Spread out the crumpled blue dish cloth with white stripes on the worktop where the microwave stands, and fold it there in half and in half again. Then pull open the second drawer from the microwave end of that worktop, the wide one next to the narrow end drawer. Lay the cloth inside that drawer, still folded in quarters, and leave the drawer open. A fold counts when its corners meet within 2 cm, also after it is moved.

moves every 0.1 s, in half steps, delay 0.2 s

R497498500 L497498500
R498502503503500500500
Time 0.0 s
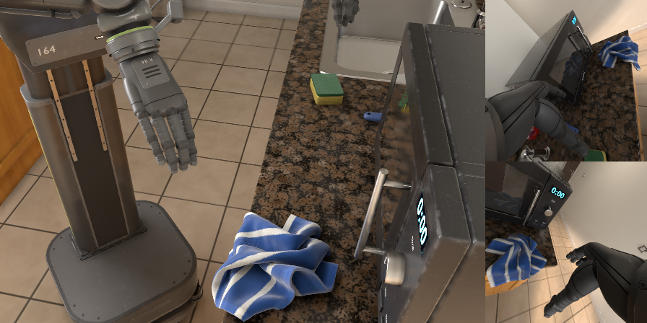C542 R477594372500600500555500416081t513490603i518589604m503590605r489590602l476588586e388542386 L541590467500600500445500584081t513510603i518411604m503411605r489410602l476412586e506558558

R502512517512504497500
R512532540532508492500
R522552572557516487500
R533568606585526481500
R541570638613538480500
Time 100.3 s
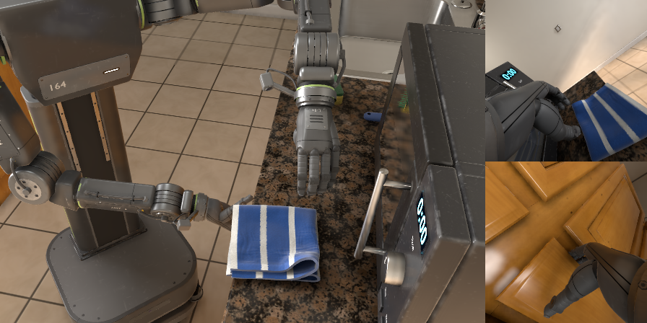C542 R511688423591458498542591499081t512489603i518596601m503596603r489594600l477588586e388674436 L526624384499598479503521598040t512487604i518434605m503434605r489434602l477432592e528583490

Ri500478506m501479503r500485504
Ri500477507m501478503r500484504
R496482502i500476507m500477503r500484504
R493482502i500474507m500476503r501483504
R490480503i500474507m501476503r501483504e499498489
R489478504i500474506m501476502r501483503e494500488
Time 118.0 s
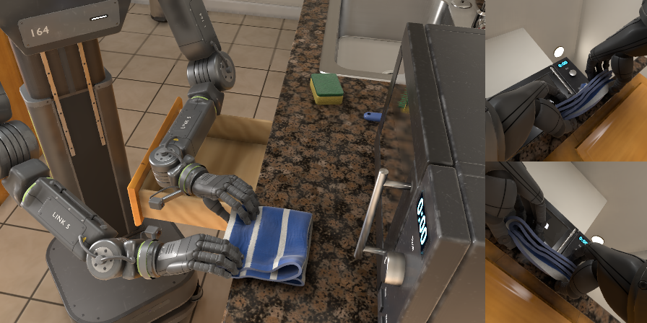C542 R497655366589543485543410493010t514537599i518559605m504560605r489558603l477559592e392635414 L502656389566553446459585534028t513475603i518435605m503434605r490435602l476439592e484641493

R500498500t500503500i500486497m500491499l500496500 L504496498t503474485m500514496l500503500
R500496500503500510500t500497502i500490498m500492499r500495500l500496500 L503496500503500502500t501488494i500518495m500511497r500503500l500504500
R500496500501502511500t499495502i500491498m500493499r501495499l500496500 L503496500502500504500t500497500i501514497m500508499
R501494498502500514500t499494503i500493499l500497500 L503496500503500505500t500502502i501510498m500506499l500503500
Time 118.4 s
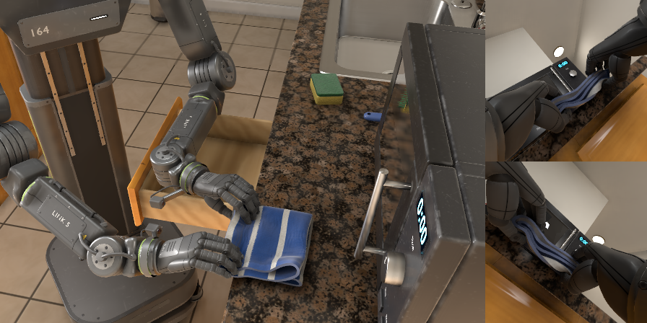C542 R497655366588545485544411493005t514539599i518557605m504557605r489554603l476554592e392635413 L502655388565553446459585534005t514458597i517441605m503440604r490440601l477441592e484641493

R501494498503500515500t499495502i500495499m500496499 L503496500503500505500t499504503i500508499l500503500
R501492498503500518500t499495502i500497500 L503494500505500507500t499505503i500506499m500505499l500503500
R503492500503500518500m500497500r500498500l501499500 L503494500505500507500t499507503i500504500m500503500r500500501
R503490500504500521500t499497501 L503494500507500508500t499507503
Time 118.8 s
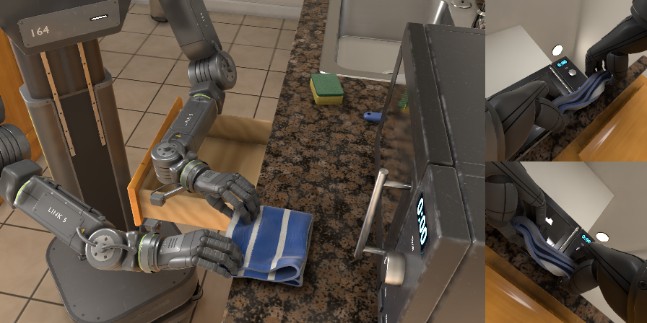C542 R498654366584552486551415492011t513530603i518554605m504554605r490550602l476551592e388634410 L503654388564556447457583536007t515462600i518443605m503442605r490441601l477445592e484641493

R503490500504500524500r500498500l500499500 L503494500510500510500t498507502i500503499l500501500
R503488502505500529500r500498500l500499500 L503492500515500517500t498507502l500501500
R502488504507500536500t500499500l500499500 L503490500521498525500t498507502r500501500
R501488506508500542500 L502490501526498531500i500502500
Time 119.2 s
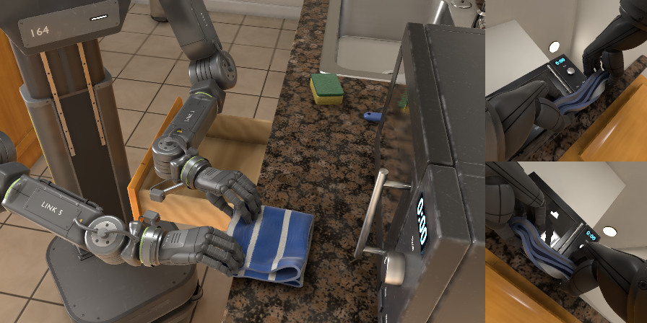C542 R498652365577562487561422490013t513527604i518553605m504552605r490548602l477550592e384630402 L503653388561562450453579539010t514465602i518444605m503443606r490441602l477447592e485641493

R498490503509500546500 L500488500530500537500t499503501i500501500
R493494499508500547500 L499488502531500538500e482504481
R489498494508502547500t500504500i500498500m500499500 L499488502530502537500t500499500e473506476
R488498490506502541500t501517494i499492497m500495498 L499490502526502531500t500493498i500504499m500503499r500501500e473506476
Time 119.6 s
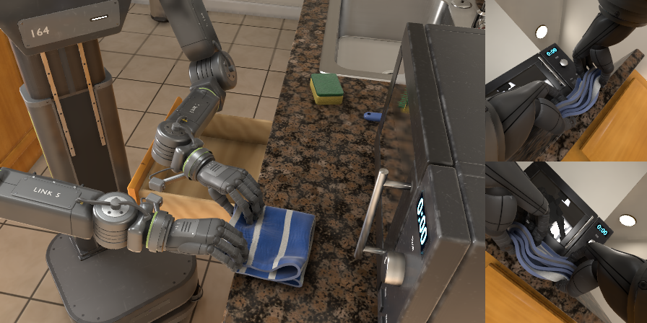C542 R499650367562578491577437488013t513526604i518553605m504551605r490547602l477549592e384610384 L503652388548578460440563549015t513472604i518445605m503444605r490442602l477447592e484641492

R488496490502502532500t504530486i499484493m500491496l500499500 L499490502520502523500t501486495i499508498m500505498r500502499e485500478
R491496493501502521500t506536478i499479490m500488495r500499500 L497492500512500514500t502483493i499510497m500506498r500503499e495498481
R497496495 L500494500t502487495
R501496498l500499500 L503496500t502486494i500509497l500501500
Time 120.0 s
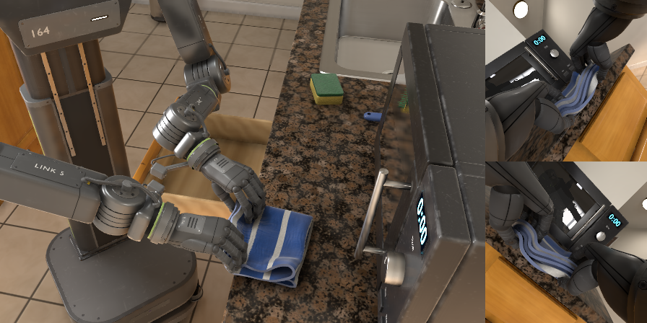C542 R497650366547588492587452485004t513533602i517550604m503550604r490547602l477548592e390590377 L503651388536588470432547556007t513466602i517446605m503446605r490444602l477447592e481641489

R504496498t506533479i500479491m501488495r500498500l500498500 L504496498t502483492i500512496m500506498r500502500
Ri500478490 Lt503479489i499514495m500508497
Rt506533478r500498500 L503498500t504476486i499516494m501509497r500503500
Rt505534478i499477490m502487495r500498500l500498500 Lt504473483i499519492m501510496r500503499l500501500
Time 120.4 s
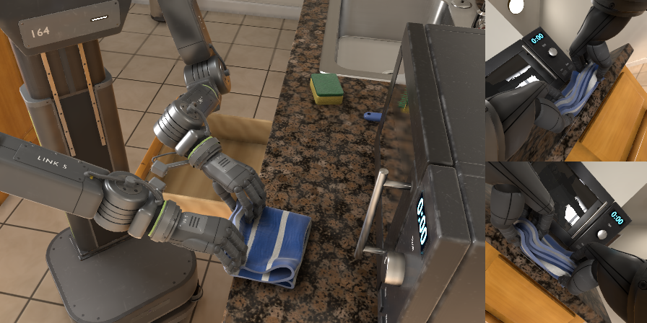C542 R498650365545589492588454485003t513534602i517551605m502549605r489546602l477547592e391588377 L503650388535589471431545557006t513465602i518447604m503446604r490446601l477448592e481641488

Rt505534478 Lt505470480i500521491m501511496r500504499
Rm502487494r500498500 Lt505472483i500520492m500510496
Rt505535477i499476489l500499500 Lt505471482i500521492l500501500
Rm502487494 Lt504472482i498520492m500511496r500502500
Lt502478488i495516494m500509497r500501500l500502500
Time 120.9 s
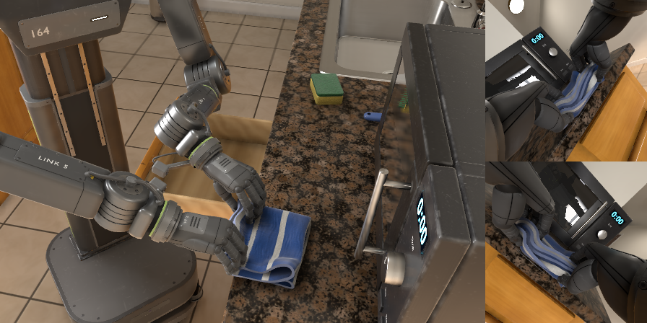C542 R498650365545589492588454485003t513534603i517551605m503548605r489543603l477545592e392587377 L503650388535589471431546557004t514463602i520447605m504447605r490450601l477449592e482641487

Rr500499499l500499500 Lt501485493i497512496m500507498r500500501
Lt502488495i501511497m501505498
Rr500499500 Lm501506498
Li500512497r500501500
Rm498486493
R500496510i498476488 L500496510
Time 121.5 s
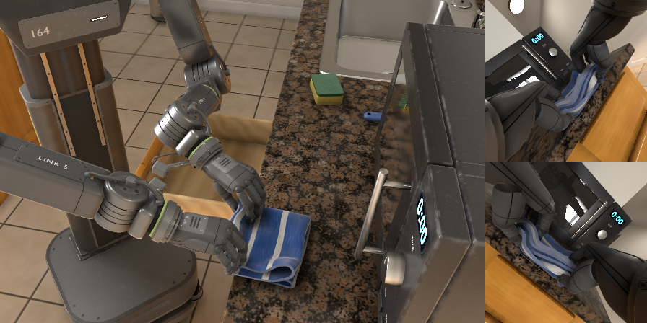C542 R498650365545589492588454485003t515534603i519550605m506548605r489542602l477543592e392588377 L503650388535589471431546557005t513464602i517447605m503448605r490450602l476451592e482641487

R501490521500500497500i498475488 L501490521498502499500t501486494r500501500e495506519
R503486535499500494500t505536476 L503488535497502498500l500501500e484514533
R502486545498500493500 L504488547497502495500t501485494e472518544
R504490559498500493500 L507490559495502493500r500502500e467522558
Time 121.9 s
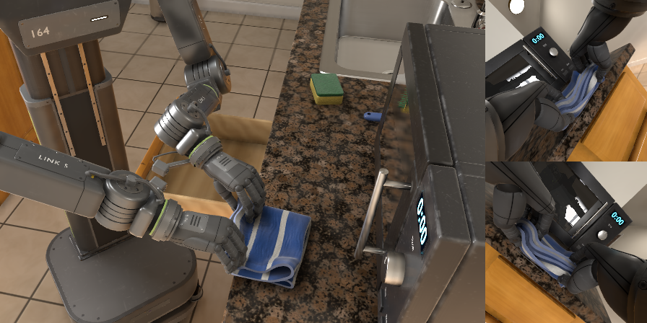C542 R498649367545589492587454485002t513534603i517551606m500547605r489541602l477543592e391587377 L503650389535589471432546557005t514465603i518447606m503448605r490450602l476451592e481642490

R508494570499500492500l500499500 L509494572495502493500e477518574
R515498587499500492500 L514498588493504492500i499512496
R520498603499500489500 L520500603492504491500m500507498r500502499
R524500617499500489500e528532520 L526500618492504491500t501485493r500502499
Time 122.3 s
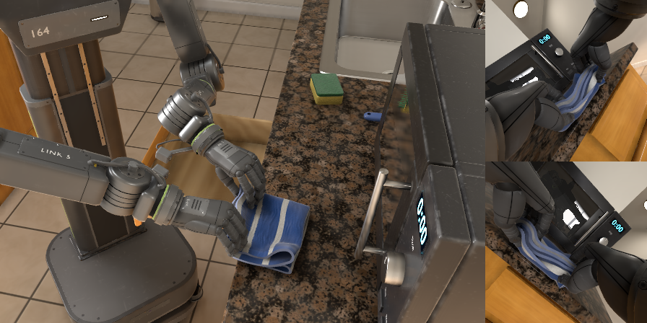C542 R499648374548587491586451485002t513535603i517551606m500548605r489541602l477543592e390589377 L504648397537587468433549557005t514465603i518447606m503448605r490452602l476452592e477644497

R527500629497500488500e536536526 L529500631492504491500t502480490i499515494m501508496r500503499
R528500638497500488500e543540532 L530500639490506490500t502476487i499518493m501509496
R530500642498500486500e548546539 L530500645490506490500t503473484i499520492m501510495r500503499l501501500
R527500642498500486500i499474487e550548543 L529500643490506490500t504470481i499522490m501512494r500503499
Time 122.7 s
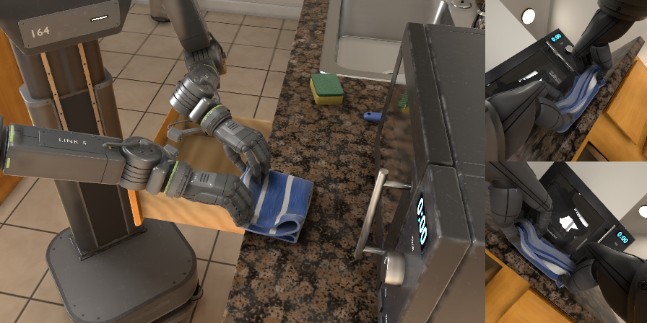C542 R503648391553584490583446486002t513535603i517551606m500548605r489541602l477542592e394593380 L508648414540584464437554556004t514464603i518447606m503448606r490453601l476452592e479643517

R525500638498500486500e551548548 L525500638493506489500t505467478i499524489m501513494r500503499
R519500630499500489500e548544549 L517500629495506491500i499525489r501503499
R513500621497500490500e544542551 L512498620496506492500t505468478
R505500606e535534543 L503500602495504493500t505467477i500526488
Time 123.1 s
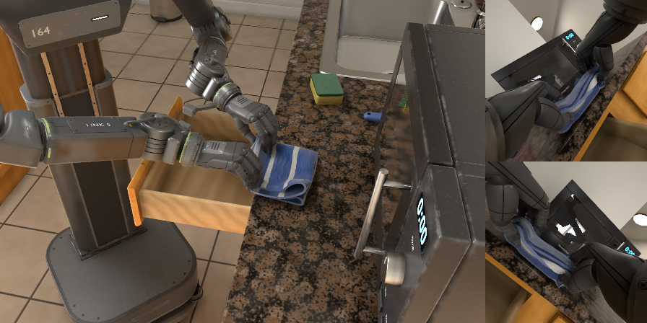C542 R508648415560579489578439487002t514535603i518551606m500548606r489541602l477542592e403602388 L514649438543579457443561555003t514463602i516447606m504448606r489455601l477453592e481630549

R497500587499500494500r500499500e525528536 L495500586m500514494l500501500
R486504566e514522524 L485506567
R476510550m504486493 L476510550
R470520535 L468522533m501514493r500502499
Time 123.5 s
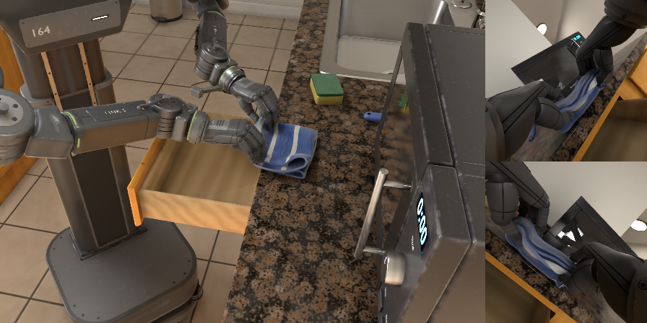C542 R509648430562577488576437487002t514535603i518551606m500548606r489541602l477542592e407606393 L515648453544577454446564555003t514462602i518446606m504448606r490456601l477453592e478621560

R463532524 L463532524
R461542517 L461542517t503474484i499522491m501511495r500501500
R460548514 L459548513t501481490i499518494m501509496r499500500
R463550511e479526507 L461550510t501486494i499515495m501508497r500499500
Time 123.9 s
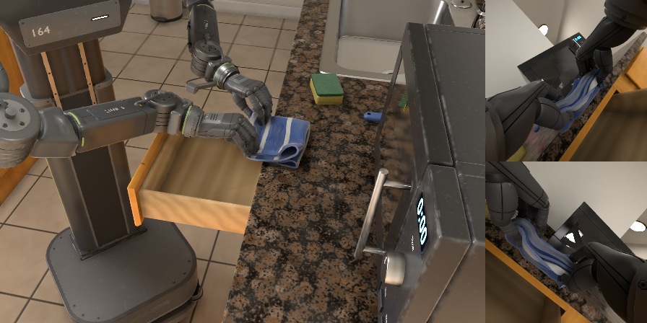C542 R506651436563577489576436487001t514535603i518551606m500548606r489541602l477542592e407610395 L511651459545577454446564554002t514463602i518446606m503449606r490456601l477454592e469618566

R465550508500498503500 L465550508503502502500
R468550508502498507500 L468550508506502505500t501485493
R469552506503500512500 L469550506508502509500
R472552506503500515500i498473487 L471552505511500512500e498508493
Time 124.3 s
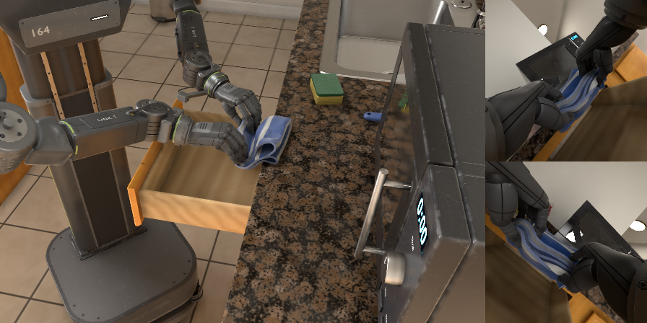C542 R500659438563577489576436487001t514535603i518551606m500548606r489541602l477542592e403614396 L505659461545577455446564555004t514464603i518446606m504449606r490455601l477454592e460620565

R473552504503500518500 L472552503513500513500e508508493
R473550504504500521500 L475552503516500515500
R476550504504500524500 L476550504517500517500
R478550505503500528500m504486493e512494502 L476550504521500519500
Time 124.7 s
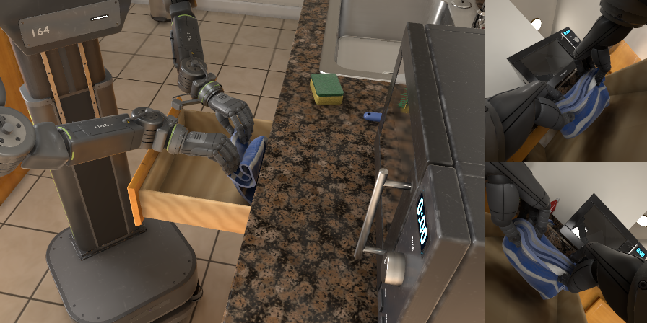C542 R495668439556582490581443486002t514535603i518551606m500547606r489540602l477542592e401617397 L500668462540582459442557559004t514464603i518447606m504449606r490455601l477454592e459622564

R479548504505500532500e512496504 L479548504524500522500
R483538505504500527500t505536476 L483538502519500518500t501483492
R489522501503500518500 L489524501513500513500t501479490i499517494m500509496
Lt502476488i499518493
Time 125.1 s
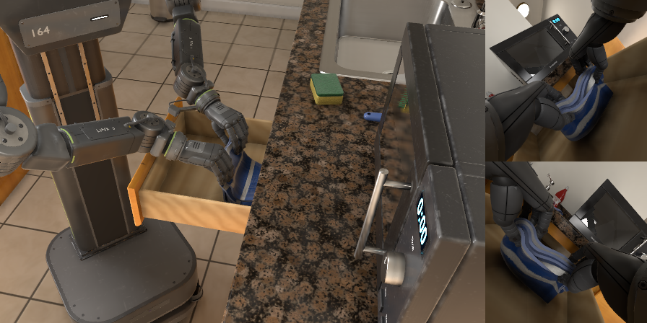C542 R492676440544590492588456485002t514535603i518551606m500547606r489540602l477542592e402617398 L497676462531590468437544564004t514464603i518447606m504449606r490455601l477454592e463623562

Rm504486493l500499500 Lt501483493i500514496m500507497
hold
Li500514495
Li499514495l500501500
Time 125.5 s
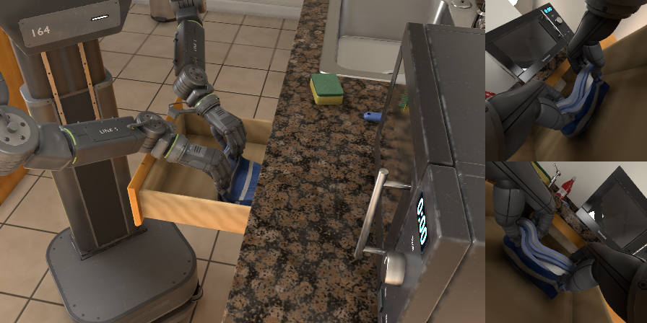C542 R491679440539592493591461485002t514535603i518551606m501547606r489540602l476542592e403617398 L496679463527592472435539565004t514465604i518447606m503449606r490455601l477454592e465623562

Lt500482492m500508497
hold
L497498500
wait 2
R490512503503500510500 L489512501508502506500
R485524503502500520500 L482524503516502512500
R481532505503500525500 L478532503519500518500
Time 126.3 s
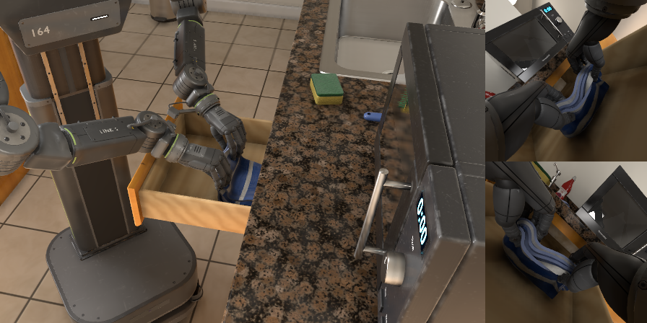C542 R491679440538592493591462485002t514535603i518551606m502547606r489540602l476542592e403617398 L496679463527592473435538566004t515465604i518448606m503449606r490455601l477455592e465623562

R481532505504500527500 L479532504519500518500
R482528503505500522500 L480528502516500515500t501480490i499516494m501508496
R485524503503500518500e505502504 L483524502513500513500t501482492i499514495
R486520502503500515500e498508506 L485520503511500512500
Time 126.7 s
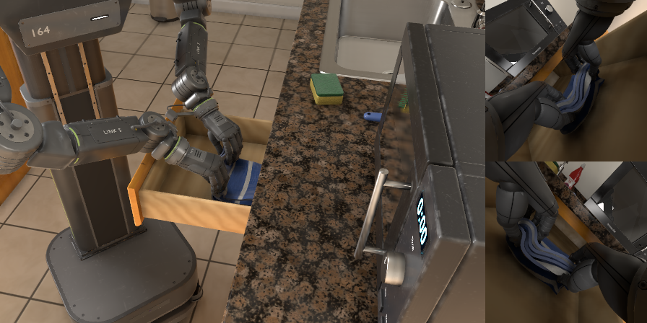C542 R488684441525597495595474484002t514535603i518551606m502547606r489540602l476542592e405616398 L493684463518597482432526569004t515465604i518448606m503450606r490455601l477455592e469625560

R488514503502500514500t504536477e496510505 L488514503510500510500t500482492m501507497r500499500
R490508503501500511500t502524487i498484493m502495496r499507501l498506501 L490508503509500507500t499492496i499506497m500501498r499494501l498494501
R492502501503500510500t499497499i499503499m501510499r499520502l498517502 L493502502508500506500t498511500i499493499m500489499r499484502l498483501
R493500502501500508500t498476501i500517499m501518499r498527500l499524500 L495500503506500505500t498524500i499484499m500486499r500481501l499479501
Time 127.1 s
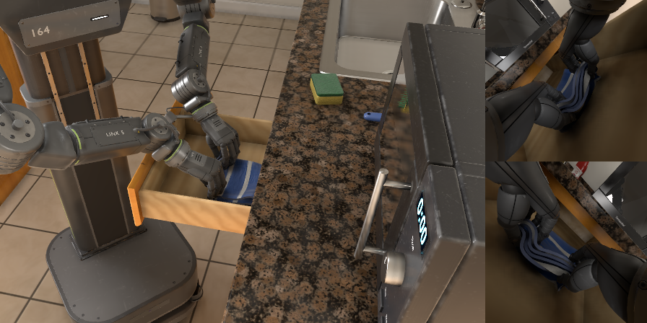C542 R486687441518598497597482484002t514534603i518551606m502547606r489542602l476543592e404617399 L491687464512598487431518570005t515466604i519448606m503449606r490453601l477454592e471626558

R493498502501500508500t498473501i501519499m501516500r500521499l502523499 L495500503506500505500t498526501i499483500m500483500l501480499
R493498502501500508500t499473500i501518499m502518500r502511498 L495500503506500505500t499519500i500485500m500486500r500489500l502490499
R492498501501500508500t500490500i500507500m501509500r502505499l502507498 L493498505506500505500t500507500i500490499m500493500l501494498
R492498501502500507500t500499500i500501500m500504500 L493498505505500507500t500501500m500497500r500496500
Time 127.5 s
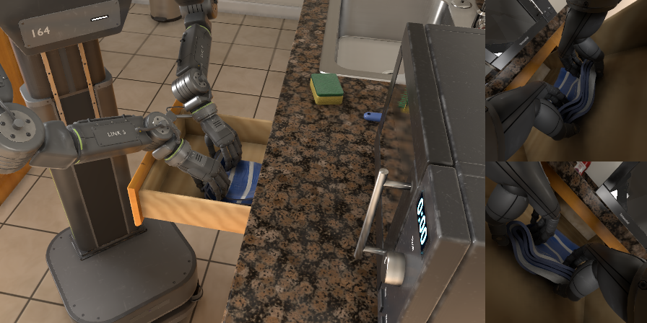C542 R485687441513599497598487484046t512510604i518570605m503567605r489568602l476569593e405616399 L490687464510599490430514571046t513490605i517431605m503432605r490434602l476431593e472626558

R492498501502500507500i500498500m499499500 L493498505505500507500
R492498501502500507500t500507500i500496500m500498500r500496500l500497500 L493498505505500507500i500499500m500501500
R492498501501500508500t501513499i500492500m500496500r500495500l500495500 L493498505506500505500i500501500
R490498503501500508500t501515499i500492500m500495500r500495500l500495500 L493498505506500505500i500502501
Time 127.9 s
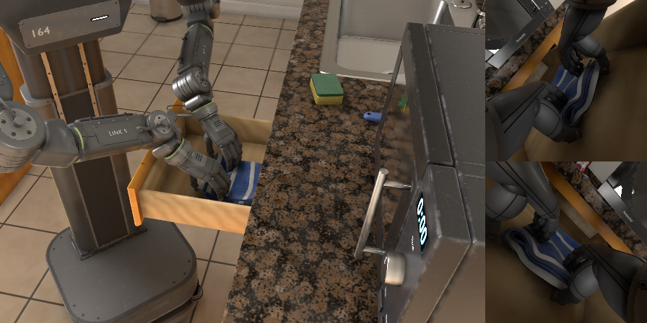C542 R484687441509600498598491483048t512509604i518570605m503570605r490569602l477571591e406615398 L489687465506600493430509571052t513491605i518425604m503429605r490430602l476428591e474625558

R490498503501500508500t500509499m500495500r500495500l500495500 L493498505506500505500t500496500i500504501r500504500l500504500
Rt500503500i500496500m500495500r500494500l500494500 L493498505506500505500t500491500i500506501m500502500
R492498501502500507500i500497500m500495500r500494500l500494500 L493498505506500505500t501487499i500508500m500503500
R492498501502500507500t500498500r500495500l500495500 L493498505506500505500m500503500r500503500l500503500
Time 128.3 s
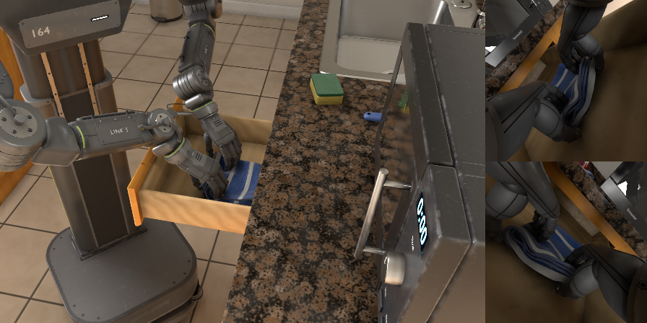C542 R483687442505600499598495483030t513522604i518563605m503566605r490563602l477564591e406614398 L489687466504600496430506571048t513490605i517428605m503430605r490432602l476430591e475625558

R492496501501500508500i500498500m500497500r500496500 L493498505506500505500t500495499i500506500m500504500r500505500l501504500
R493496502501500508500t500499500l500497500 L493498505506500505500i500505500m500504500r500506500l501505500
R493496502501500508500t500499501 L493498505505500507500t499501500r500505500l500505500
Rr500499500 Lm500503500r500504500
